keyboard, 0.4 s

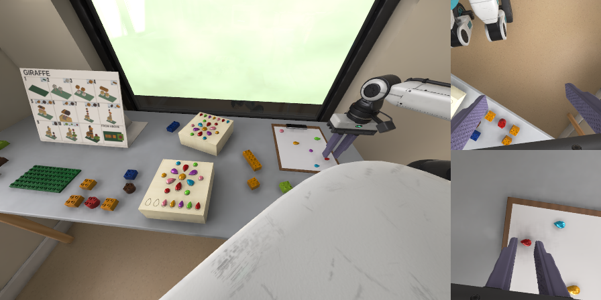R 412 431 397, 0 100 0, -99 0 10, 28. L -397 170 -38, 0 100 0, -80 0 -61, 128. Base. Head -37 46. Camera 469, 0 72 70, 100 0 0

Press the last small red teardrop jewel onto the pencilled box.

R> f16 w1
